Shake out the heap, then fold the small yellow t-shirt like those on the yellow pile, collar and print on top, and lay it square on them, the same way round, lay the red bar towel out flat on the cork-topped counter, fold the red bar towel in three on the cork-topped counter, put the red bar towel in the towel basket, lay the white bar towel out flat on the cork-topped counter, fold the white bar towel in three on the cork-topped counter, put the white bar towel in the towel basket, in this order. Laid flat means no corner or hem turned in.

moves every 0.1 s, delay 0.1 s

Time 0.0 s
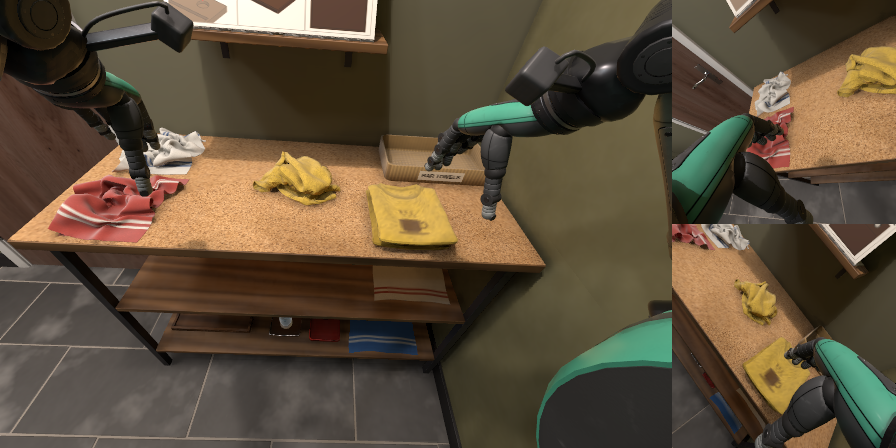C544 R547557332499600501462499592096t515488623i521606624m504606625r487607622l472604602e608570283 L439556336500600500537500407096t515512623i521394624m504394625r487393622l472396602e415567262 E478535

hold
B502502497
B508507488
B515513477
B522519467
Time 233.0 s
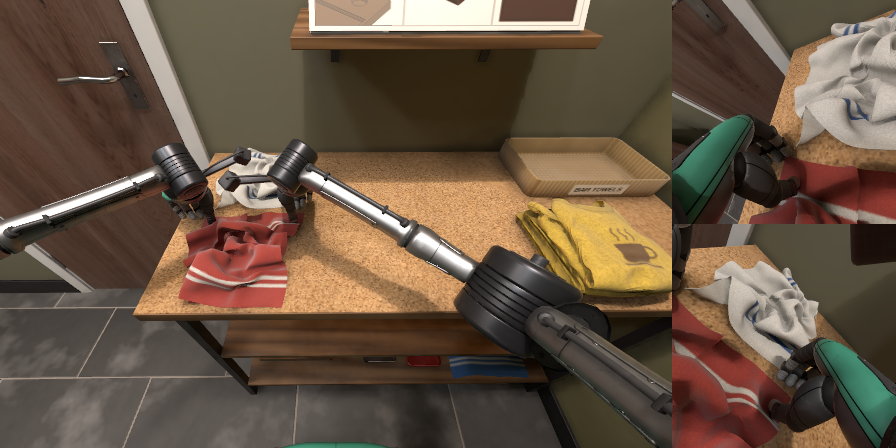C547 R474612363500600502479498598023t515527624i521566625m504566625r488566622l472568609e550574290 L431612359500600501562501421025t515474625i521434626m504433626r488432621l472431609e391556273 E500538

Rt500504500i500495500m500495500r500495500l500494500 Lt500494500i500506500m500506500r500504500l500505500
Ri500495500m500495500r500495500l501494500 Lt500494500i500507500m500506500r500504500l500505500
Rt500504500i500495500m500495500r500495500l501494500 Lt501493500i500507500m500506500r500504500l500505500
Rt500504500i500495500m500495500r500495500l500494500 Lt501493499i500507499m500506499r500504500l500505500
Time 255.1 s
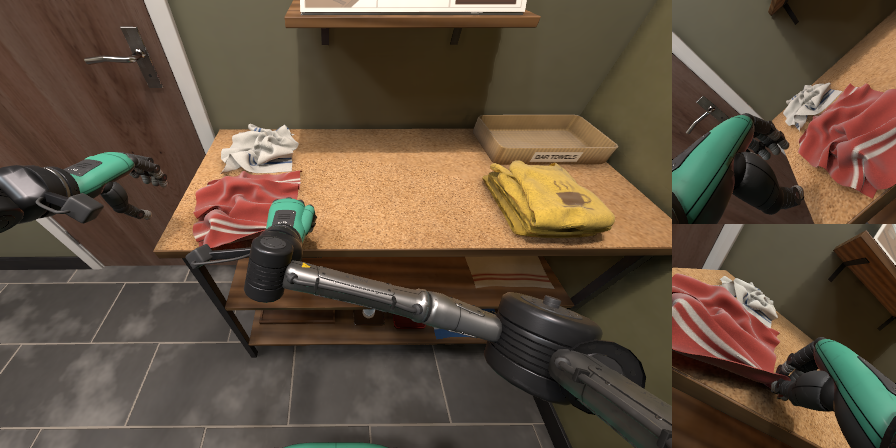C547 R477606343500591542500458591000t521549624i525561627m506545623r487546622l473549609e560585282 L417587347508593536481537409050t515486625i521421625m504420625r487420622l472418609e372536233 E500538

R520498505m499495498
R521499504
R522499503
R523500502i494474489
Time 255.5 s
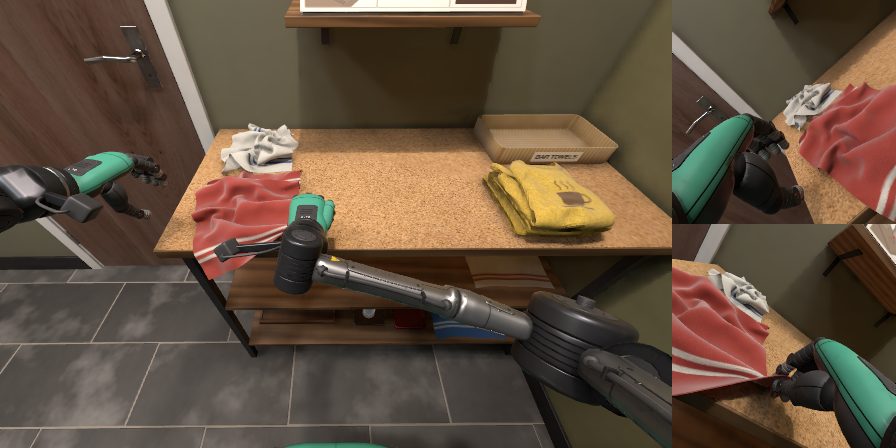C547 R486606345500591542500458591000t520551623i525561627m505543623r487546622l473549609e568584281 L417587347508593536480537409050t515486625i521421625m504420625r487420622l472418609e372535232 E500538

R524499502
R520499502m500496498
R514500501e514496498
R507500500
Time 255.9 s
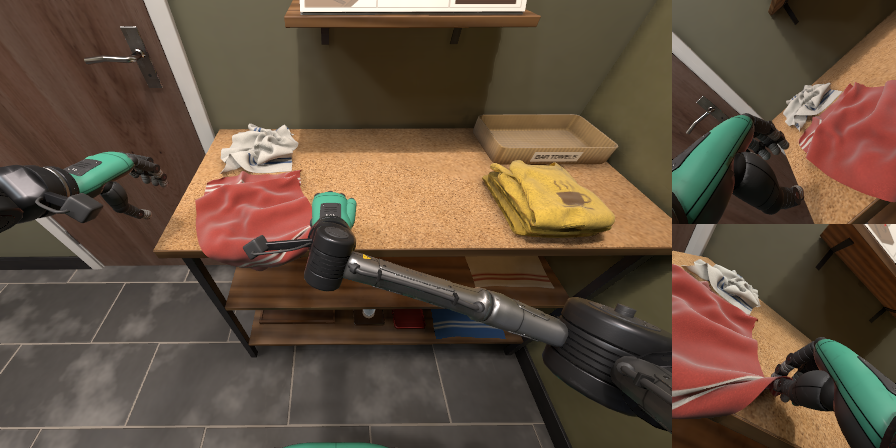C547 R495606346500591542500458591000t519553623i527561627m505544623r487546622l473549609e578583279 L417587347508593536480537409050t515486625i521421625m504420625r487420622l472418609e372536232 E500538

hold
R500500500
R500500500
hold
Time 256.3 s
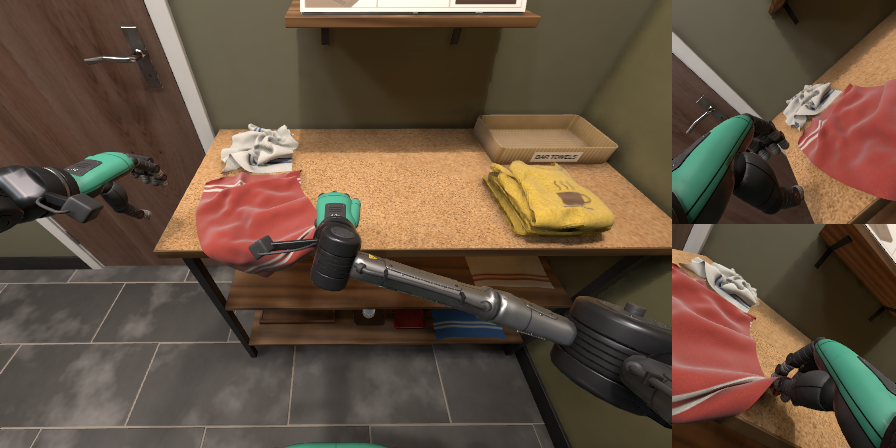C547 R496606346500591542500458591000t519553623i527561627m504544623r487546622l473549609e579583279 L417587347508593536481537409050t515486625i521421625m504420625r487420622l472418609e372536232 E500538

hold
hold
hold
hold
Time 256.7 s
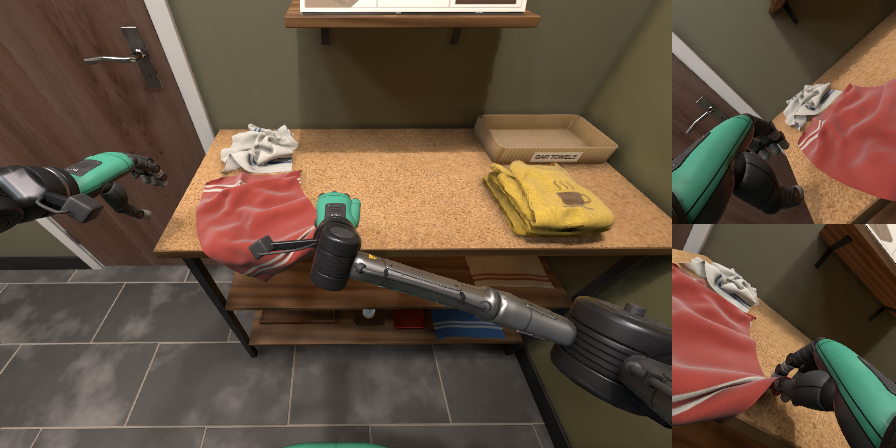C547 R496606346500591542500458591000t519553623i527561627m504544623r487546622l473549609e579583279 L417587347508593536481537409050t515486625i521421625m504420625r487420622l472418609e372536233 E500538

hold
hold
hold
hold
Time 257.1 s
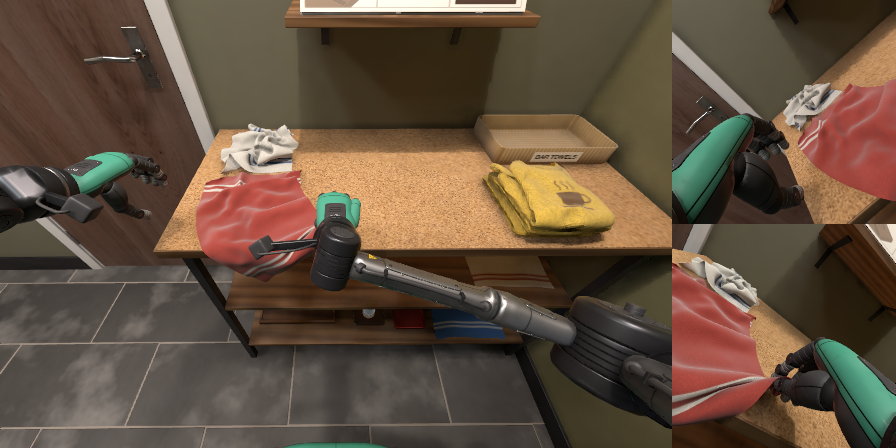C547 R496606346500591542500458591000t519553623i527561627m504544623r487546622l473549609e579583279 L417587347508593536481537409050t515486625i521421625m504420625r487420622l472418609e372536233 E500538

hold
hold
hold
hold
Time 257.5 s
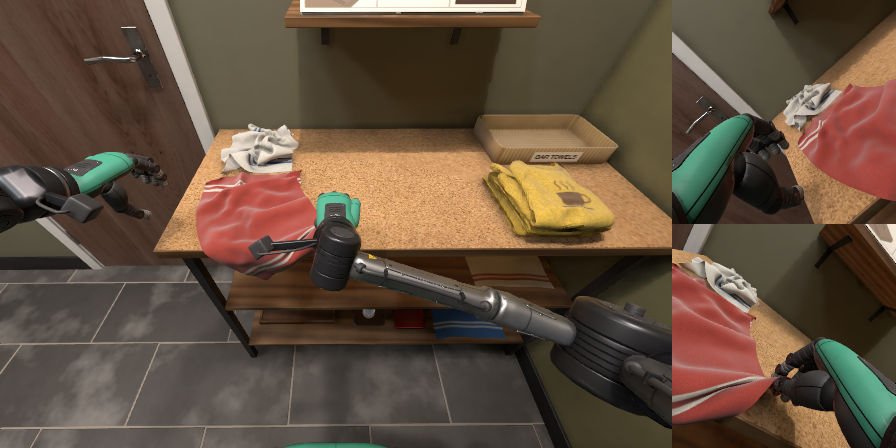C547 R496606346500591542500458591000t519553623i527561627m504544623r487546622l473549609e578583279 L417587347508593536481537409050t515486625i521421625m504420625r487420622l472418609e372536233 E500538

hold
L506503499498499500500t500492500i500506500m500506500r500506500l500506500
L512507498496499501500t500486500i500511500m500511500r500512500l500511500
L518511497493498502500t500486500i500512500m500512500r500513500l500512500
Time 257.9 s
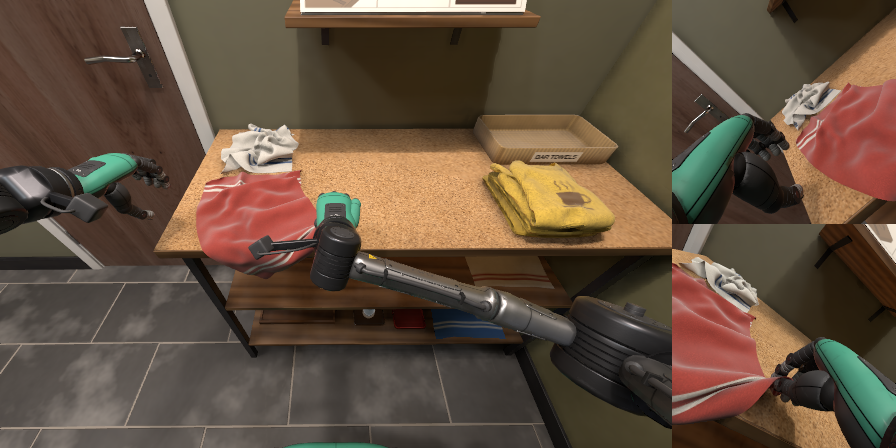C547 R496606346500591542500458591000t519553623i527561627m504544623r487546622l473549609e579583279 L420589347507594534481535408038t515479625i521426626m504426626r487426622l472424609e373537234 E500538

L521514497492497502500t500487500i500513500m500513500r500513500l500512500
L522516497492498501500t500490500i500512500m500512500r500511500l500512500
L520517497491498501500t500492498i500505499m500502499r500505499l500506500
L519516498491497501500t500498499i500502499m500502499r500503499l500501500
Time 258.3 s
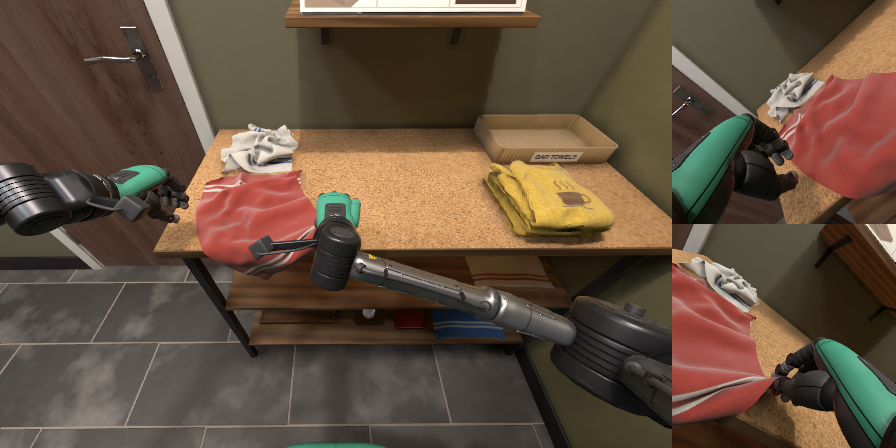C547 R496606346500591542500458591000t519553623i527561627m504544623r487546622l473549609e578583279 L427595345504597524483524404011t515466625i521440626m504440626r487440622l472438609e373540240 E500538

L519516500492497501500t500496498i500503499m500502499r500502500l500502500
L518517500492498502500t501486496i500509498m500507499
L517517500492498502500t500501501i500500501m500501501
L515516501492497501500t500500501i500499500m500500501
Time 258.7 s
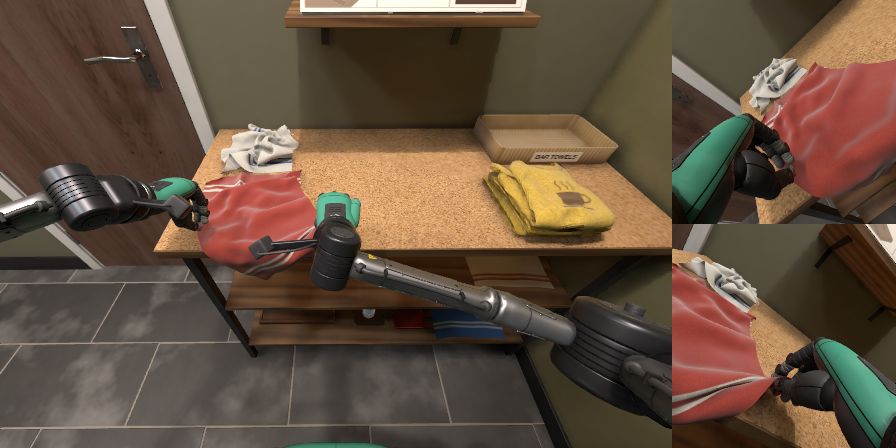C547 R496606346500591542500458591000t519553623i527561627m504544623r487546622l473549609e578583279 L435602344501599511487511401000t516457622i521445624m504443624r487442622l472440609e376545249 E500538

L513516501494498501500t501490496i499506498m500503499
L507514501497499500500t499503501i500500501m500501500
L502512500499499500500i500498501
L500510499
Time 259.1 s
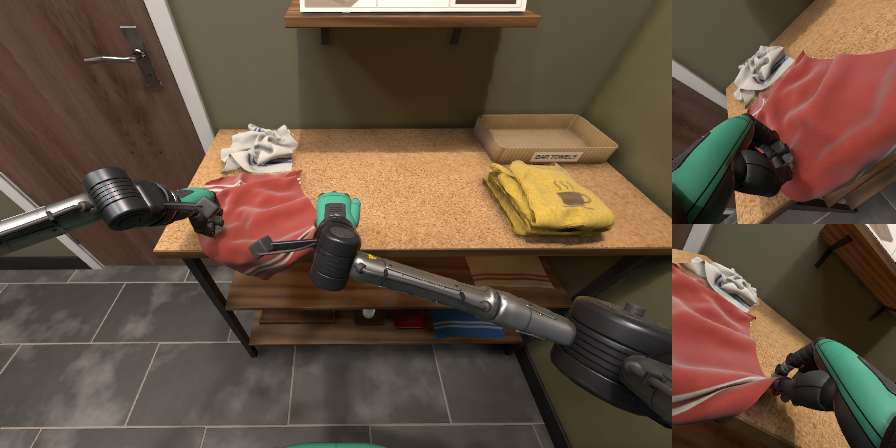C547 R496606346500591542500458591000t519553623i527561627m504544623r487546622l473549609e578583279 L439609345500600504490504401002t515460624i521444625m504443625r487442622l472441609e379550255 E500538

L501509499
L500506500
L500503500
Lt501501500
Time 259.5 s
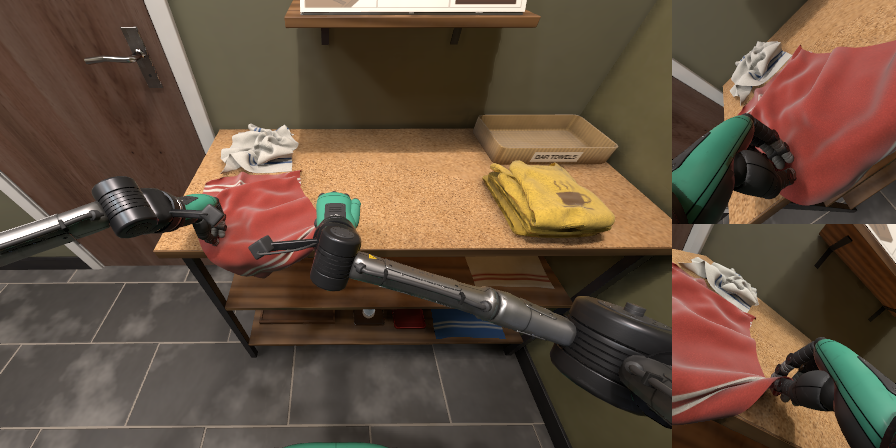C547 R496606346500591542500458591000t519553623i527561627m504544623r487546622l473549609e578583279 L439612345500600504490504401005t514463624i521443625m504443625r487442622l472441609e380551256 E500538

hold
hold
hold
R500500499 L500501504500502500500
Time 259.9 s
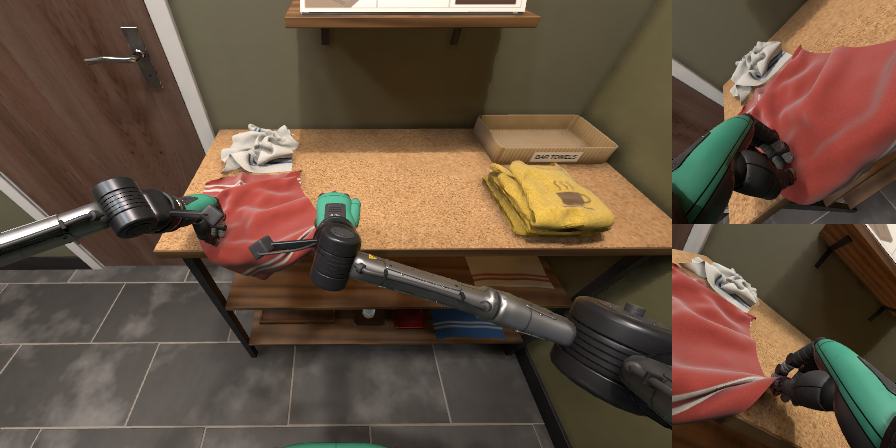C547 R496606346500591542500458591000t519553623i527561627m504544623r487546622l473549609e578583279 L439612345500600504490504401006t515463624i521443625m504443625r487442622l472441609e380551256 E500538

R500501499 L501501508500505500500
R501502499 L501501512500507500500
R501502498 L501501516500508500500
R500502498 L501501517500508500500
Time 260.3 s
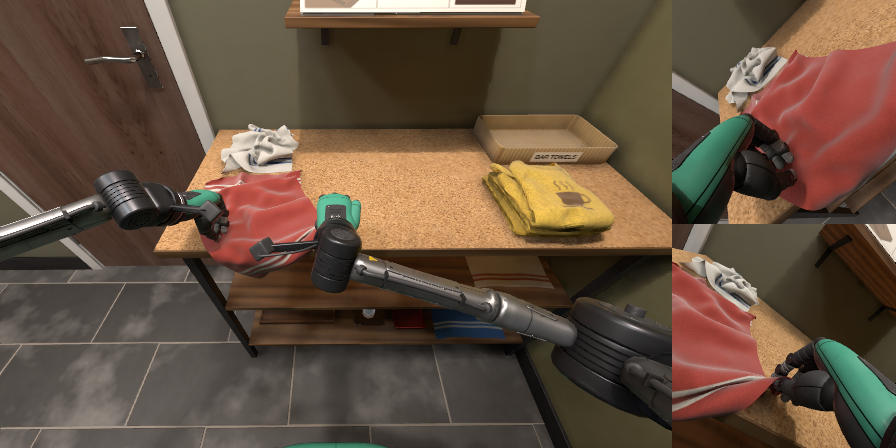C547 R496606346500591542500458591000t519553623i527561627m504544623r487546622l473549609e579583279 L440612349501600503481503402007t515465624i521443625m504443625r487442622l472441609e381552259 E500538

R500502498 L502501517500509500500
R500502498 L502501517500509500500e506499512
R501502498 L502501517501509500500t500499500
R501502499 L502501517501508500500
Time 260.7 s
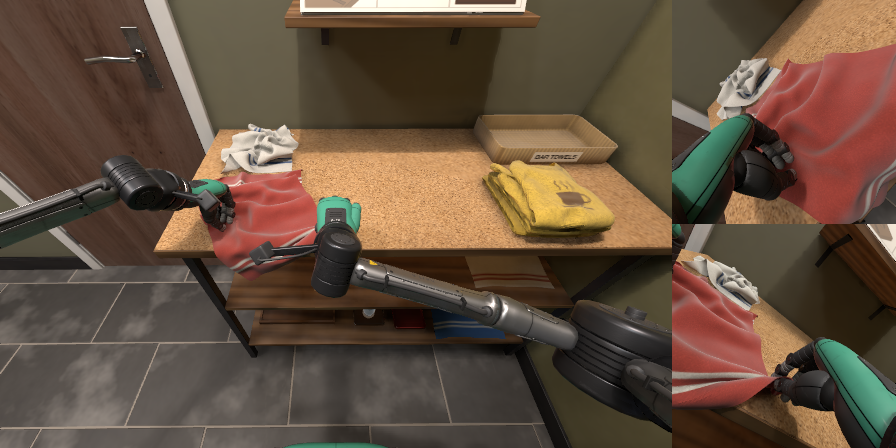C547 R496607345500591542500458591000t519553623i527561627m504544623r487546622l473549609e579584278 L441612357501600503468503405007t515465624i521443625m504443625r487442622l472441609e384552264 E500538

R501501499 L503501517500508500500
R501501499 L502501517500509500500t500499500
R501502499 L503501517501509500500t500499500
R500502499 L503501517501508500500
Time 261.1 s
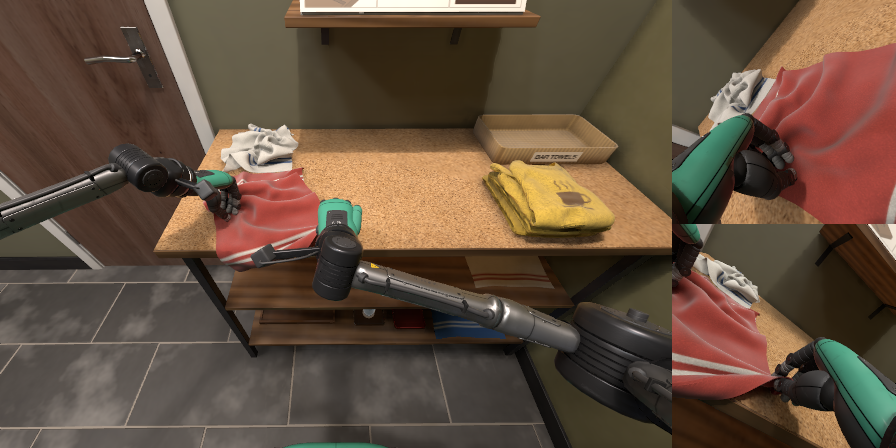C547 R497608344500591542500458591000t519553623i527561627m504544623r487546622l473549609e579584278 L442612363501600503457503410006t515464624i521443625m504443625r487442622l472441609e387553268 E500538

R500501499 L503502517500508500500
R500501499 L503502517500509500500
R501502499 L503502517500509500500
R501502499 L503502517501508500500
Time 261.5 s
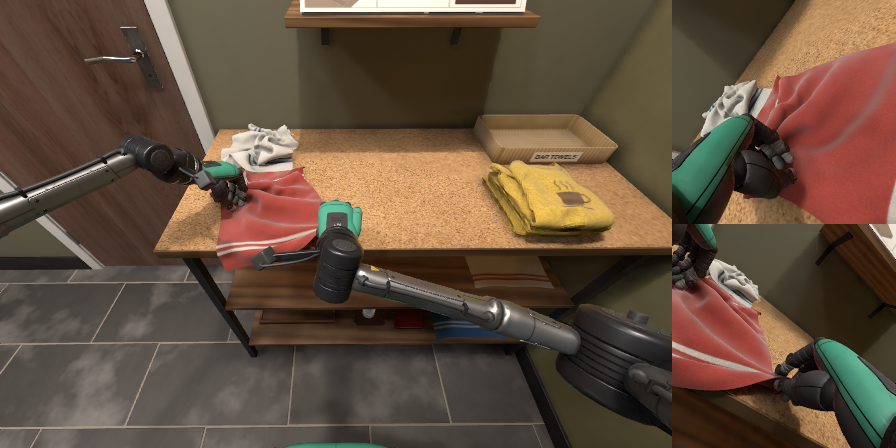C547 R497608344500591542500458591000t519553623i527561627m504544623r487546622l473549609e580584277 L444612370502600502446503416006t515464624i521443625m504443625r487442622l472441609e392555274 E500538

R500501499 L504502516501508500500
R500501499 L503502513500507500500t499499500
L502502509500505500500
L501502505t499500500
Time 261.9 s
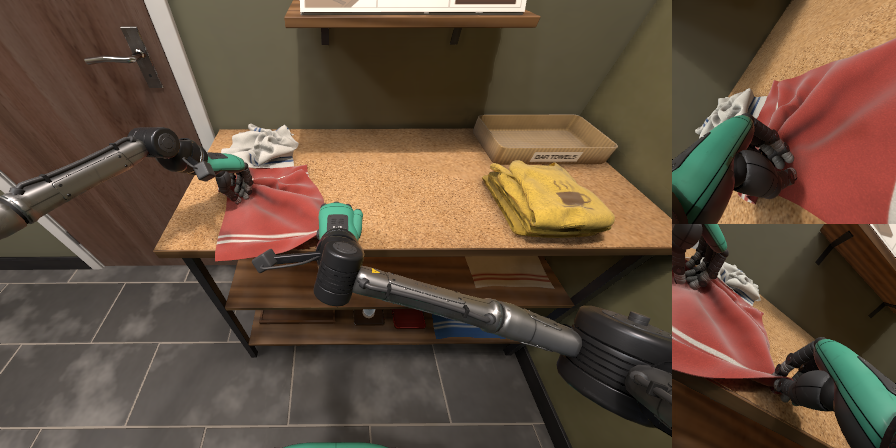C547 R497609343500591542500458591000t519553623i527561627m504544623r487546622l473549609e580584277 L445612376502600502436503423005t515463625i521443625m504443625r487442622l472441609e398556280 E500538

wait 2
L500502500
L500501500t499503500i500497500m500497500r500497500l500497500
L499497499t499509499i500492500m500491500r500492500l500492500
L499490497502499499500t499517499i500487500m500487500r501492499l500489500
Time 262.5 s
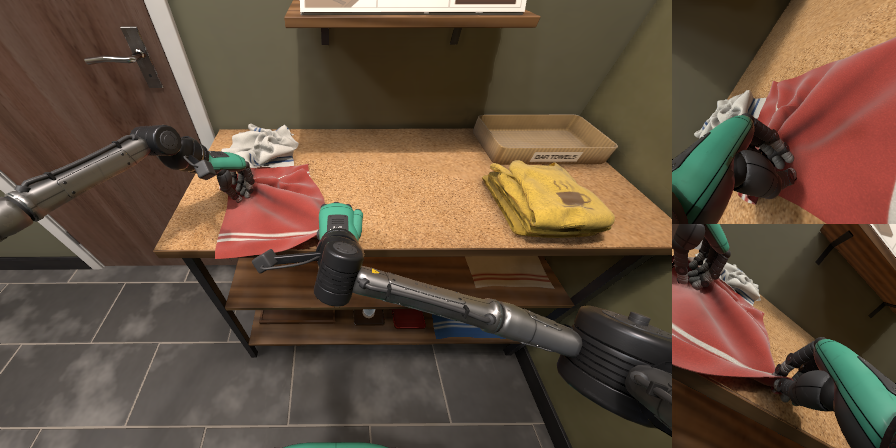C547 R497609343500591542500458591000t519553623i527561627m504544623r487546622l473549609e580584277 L445612377502600502436503423007t515464624i521442625m504442625r487442622l472440609e399556280 E500538

L499483494503497497500t500518499i500486500m500487500r501488500l500489500
L499481490504495497500t501510500m500491500r500490500l501490500
L499484487505494497500t501503501r500492500
L499489484506493496500e480492479
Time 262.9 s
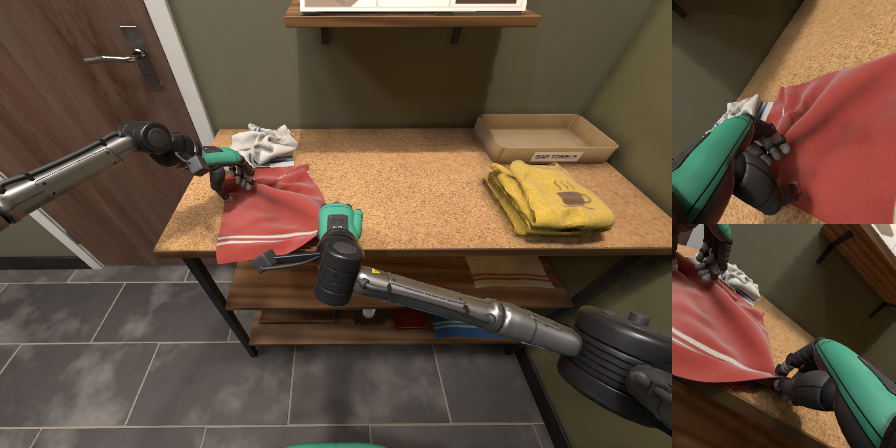C547 R497609343500591542500458591000t519553623i527561627m504544623r487546622l473549609e580584277 L445606374505600507440508421039t515482624i521427625m504428625r488429622l472426609e394555276 E500538

L498492480507491495500l500499500
L498493475508489495500t500499500
L499495470508488495500
L500495468509487495500
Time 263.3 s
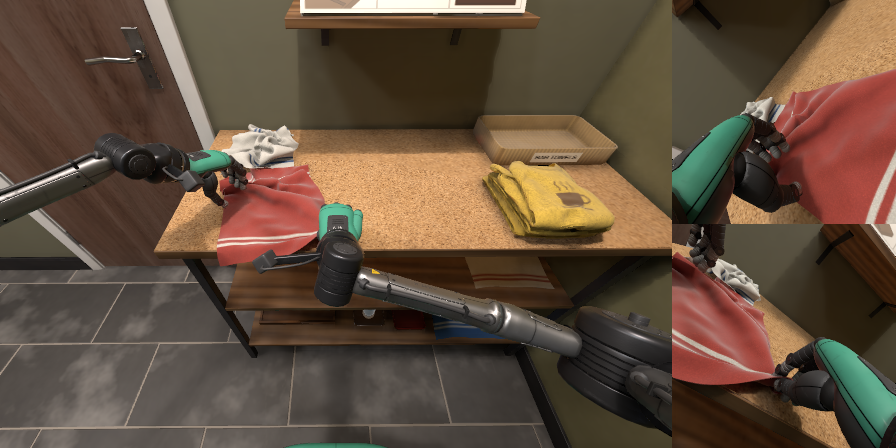C547 R497609343500591542500458591000t519553623i527561627m504544623r487546622l473549609e580584277 L444602366509598518452520415040t515481625i521426625m504426625r488425621l473423609e385552265 E500538

L500497467510487495500
L500499467510488496500
L500501469509489496500
L500502470509489497500
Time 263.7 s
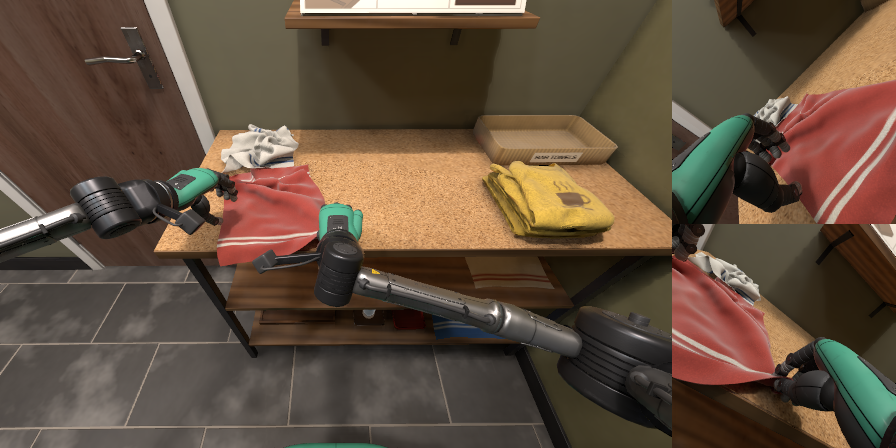C547 R497609343500591542500458591000t519553623i527561627m504544623r487546622l473549609e580585277 L444601353510593535471536411040t515481624i521426625m504426625r488425621l473423609e378551250 E500538

L500506469510489498500
L500508469510489498500
L500510472509490499500
L500512478508492500500
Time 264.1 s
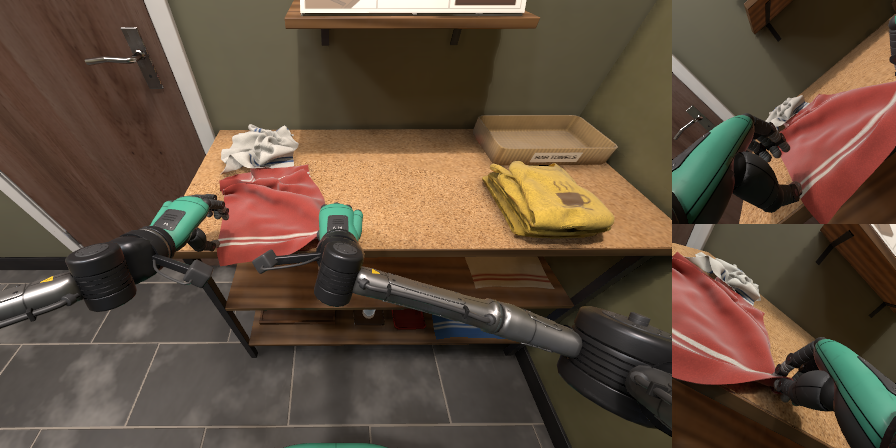C547 R497609343500591542500458591000t519553623i527561627m504544623r487546622l473549609e580585277 L444602338507585552489552415040t515481624i521426625m504426625r488425621l473423609e375550240 E500538

L500514488505496500500
L500514495
L499516499500499500500
L500517500
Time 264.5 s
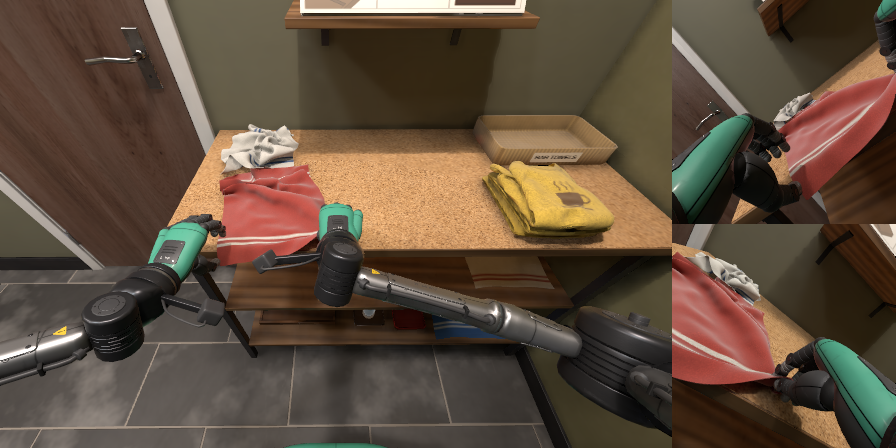C547 R497609343500591542500458591000t519553623i527561627m504544623r487546622l473549609e580585277 L444608334504582557494557418040t515481624i521426625m504426625r488425621l473423609e375553239 E500538

L500515501e502506505
L500511500
L500505500
L500502499
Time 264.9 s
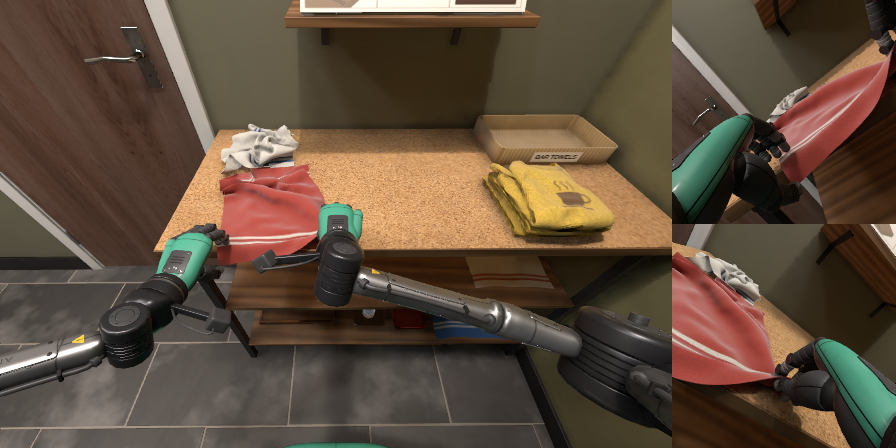C547 R497609343500591542500458591000t519553623i527561627m504544623r487546622l473549609e580584277 L444613334504582557495557418040t515481624i521426625m504426625r488425621l473423609e376555241 E500538

hold
hold
L500505500506500500500
L500510499513500499500
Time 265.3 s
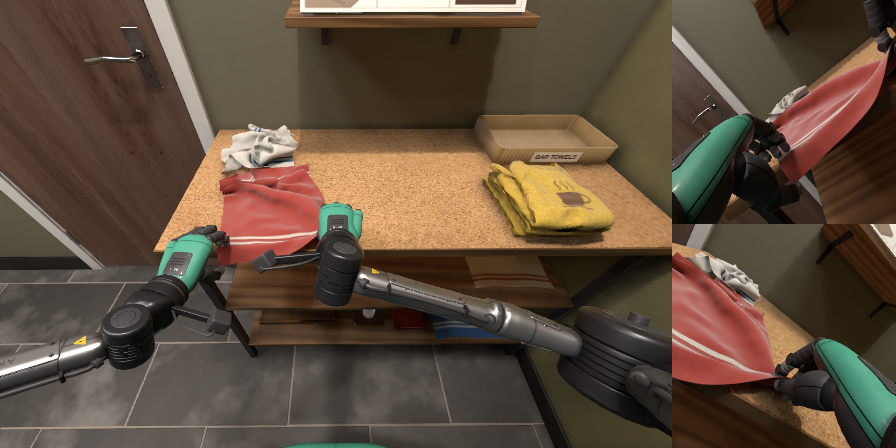C547 R497609343500591542500458591000t519553623i527561627m504544623r487546622l473549609e580584277 L444614334504580560495560420040t515481624i521426625m504426625r488425621l473423609e376556240 E500538

L500511499515500499500
L500509500514500499500
L500508501513501499500
L501507501511501499500
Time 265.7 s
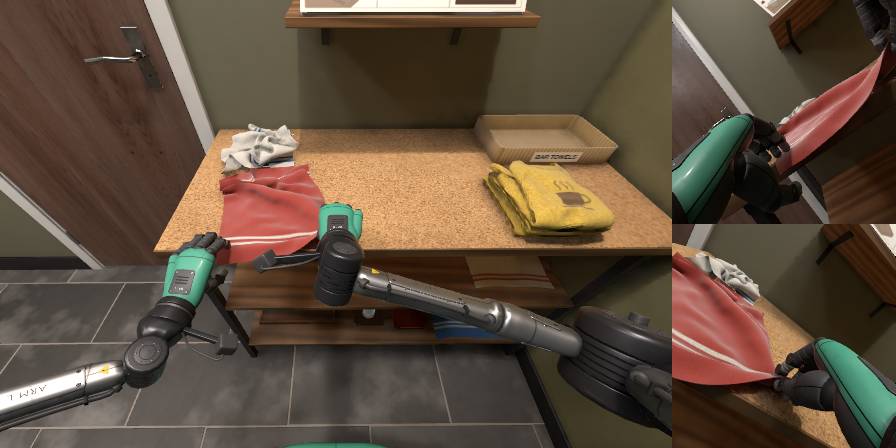C547 R497609343500591542500458591000t519553623i527561627m504544623r487546622l473549609e580584277 L444617335505565576496576435041t515481624i521425625m504425625r488425621l473423609e379563240 E500538

L501505501506500500500
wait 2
Li501502500m500502500
Lt500497500i500503500m500503500r500502500l500502500
L499501501t500495500i500505500m500505500r500505500l500504500
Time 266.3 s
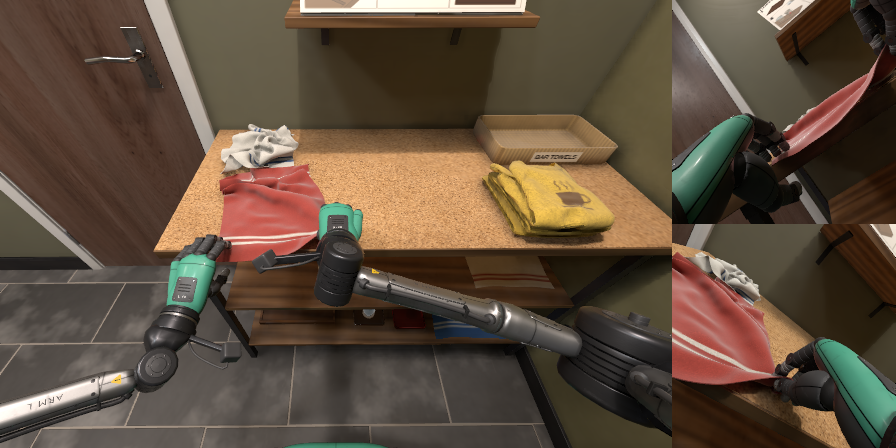C547 R497609343500591542500458591000t519553623i527561627m504544623r487546622l473549609e580585277 L444618335505560580496580440042t515481624i521424625m504424625r488425621l473423609e380566240 E500538

L499500502t500495500l500504500
L499498503497500500500t500496500i500505500m500505500r500505500l500504500
L499498503495500500500t500496500i500505500m500505500r500504500l500505500
L499497503493499500500t500496500i500505500m500505500r500504500l500505500
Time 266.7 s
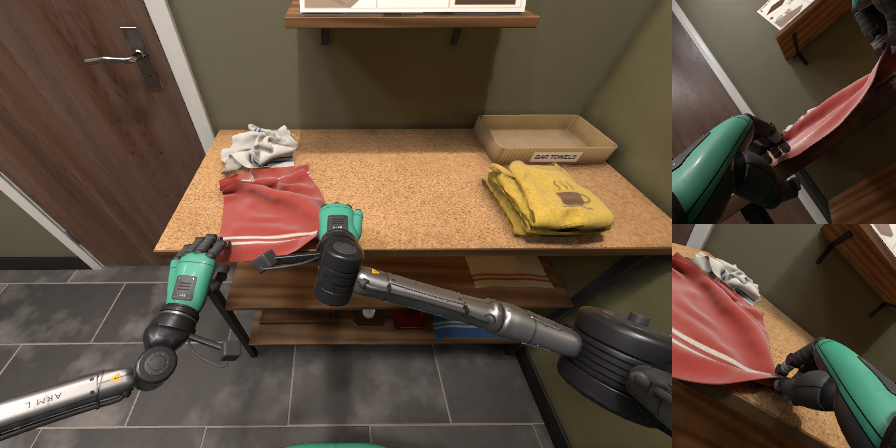C547 R497609343500591542500458591000t519553623i527561627m504544623r487546622l473549609e580584277 L444617336506562579496579439032t515475624i521428625m504428625r488431621l473428609e379565240 E500538

L499496502491499501500t500496500i500505500m500505500r500504500l500505500
L500495502489500501500t500496500i500506500m500506500r500504500l500505500
L500495502488500501500t500496500i500506500m500506500r500504500l500505500
L500495502489500501500t500496500i500507500m500506500r500504500l500505500
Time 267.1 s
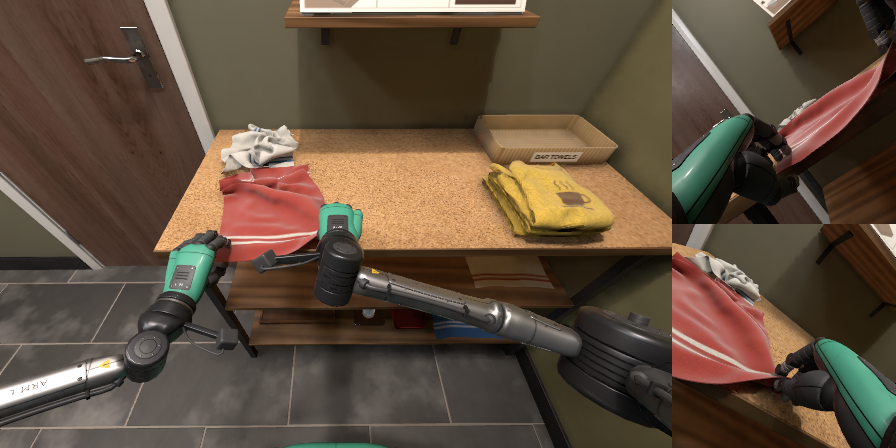C547 R497609343500591542500458591000t519553623i527561627m504544623r487546622l473549609e580584277 L444615336505572570495570428023t515470624i521433626m504433626r488436621l472435609e378560241 E500538

L500496501490500500500t500496500i500507499m500506499r500504500l500506500
L499496502492500500500t499496500i500508499m500507499r500504500l500506500
L500496501493500500500t499496500i500508499m500507499r500504500l500506500
L500497500495500500500t500495500m500506500r500504500l500506500
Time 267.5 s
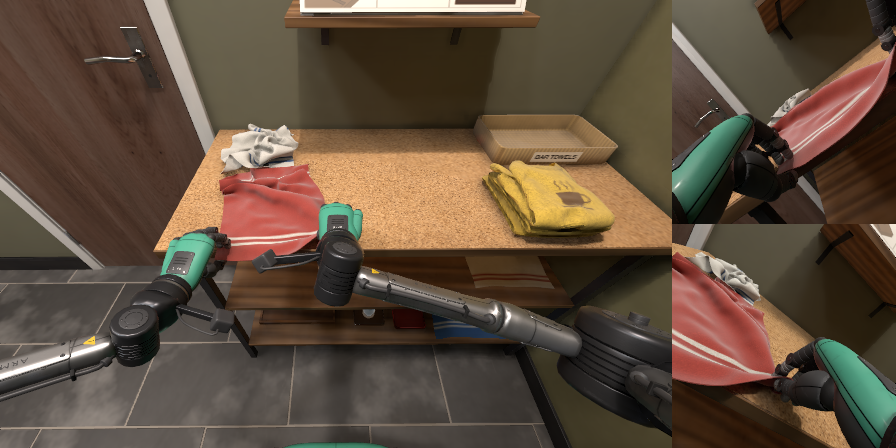C547 R497609343500591542500458591000t519553623i527561627m504544623r487546622l473549609e580584277 L444614337504580559495559420011t515465625i521440626m504439626r488441621l472442609e377557241 E500538

L500498499497500500500t500495500i500506500m500506500r500505500l500506500
L500498499497500500500t500495500i500506500m500506500r500505500l500506500
L500498499t500495500i500506500m500507499r500505500
L500499499499500500500t500494500i500507499m500508499r500505500
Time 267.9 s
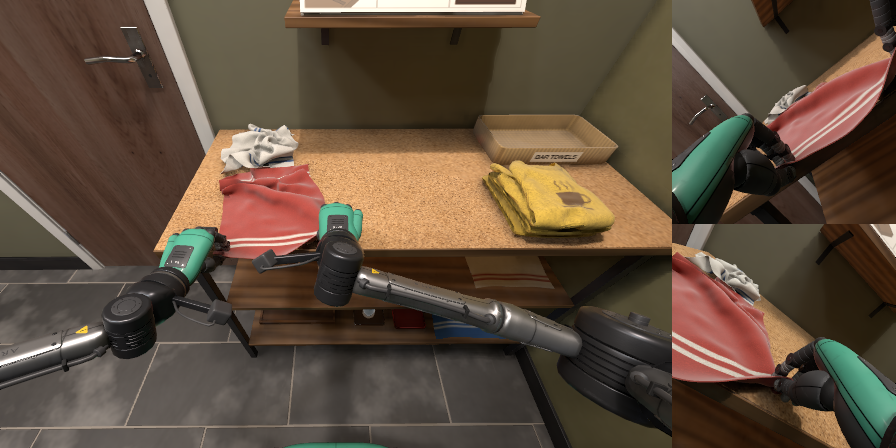C547 R497609343500591542500458591000t519553623i527561627m504544623r487546622l473549609e580584277 L444613336504584555494555417001t515461625i521445626m504444627r488447622l472450610e376556241 E500538

Lt500493500i500508498m500507499r500505500
Li499505498m500503498r500504500
Lt501483494i498513495m501509496
Lt503469487i497519492m501512494
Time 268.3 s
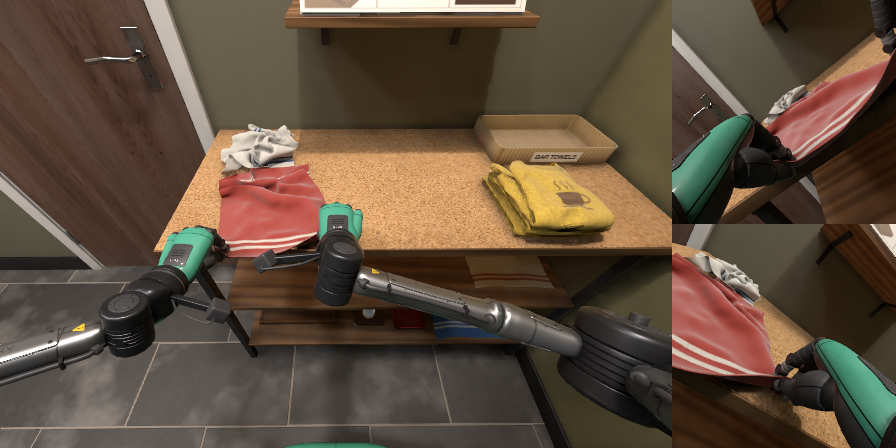C547 R497609343500591542500458591000t519553623i527561627m504544623r487546622l473549609e580584277 L444613336504584554494555416000t514460626i522448626m503447627r488452622l472451610e376555241 E500538

Lt505459480i497523489m501514494
hold
hold
hold
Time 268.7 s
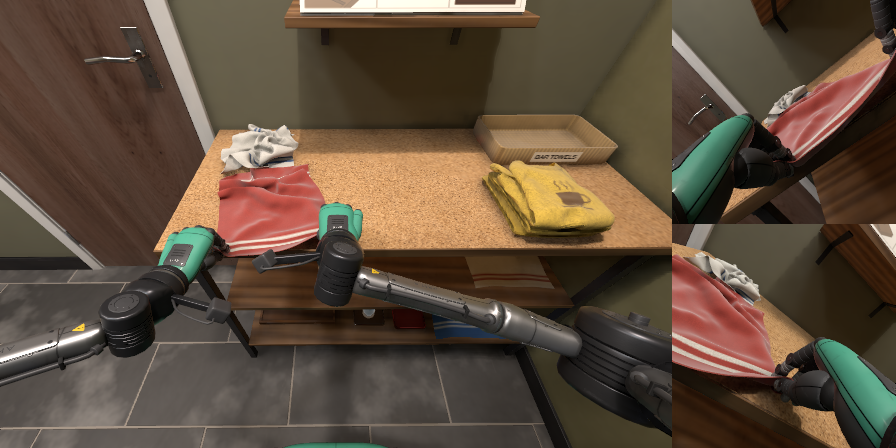C547 R497609343500591542500458591000t519553623i527561627m504544623r487546622l473549609e580585277 L444612336504584555494555417000t513456625i522448626m501449627r488453622l472451610e376555241 E500538

hold
R500491500501499500500 L498490506498500500500
R500481500503497500500 L498477511496500501500
R501471500503496500500 L499463516495500501500
R502464500503496500500e507488508 L501455516495499500500
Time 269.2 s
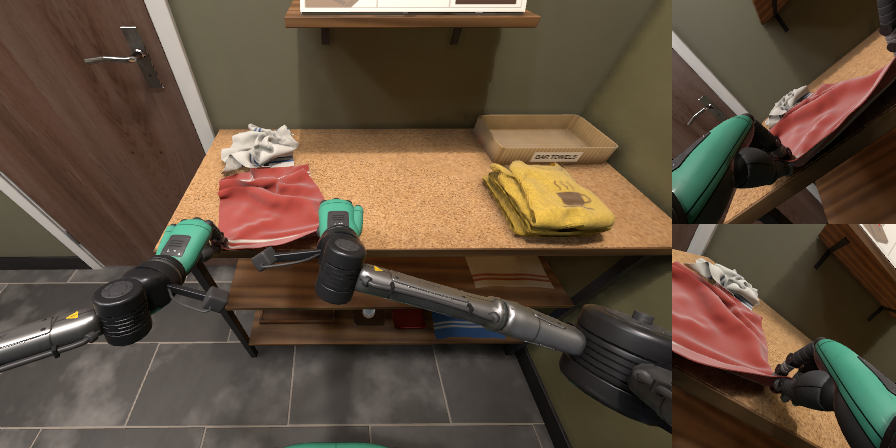C547 R497604343499590544497456590000t519553623i527561627m504544623r487546622l473549609e582583277 L444606339503586551494551414000t512455625i522448626m501449626r488453622l472451610e376552242 E500538

R503459500503497500500e506485510 L504451513496500500500
R504457500501497500500e504485510 L507451508498500500500
R505455499e503485510 L509450505
R508453500500498500500t501528484e503484511 L511450502500501499500
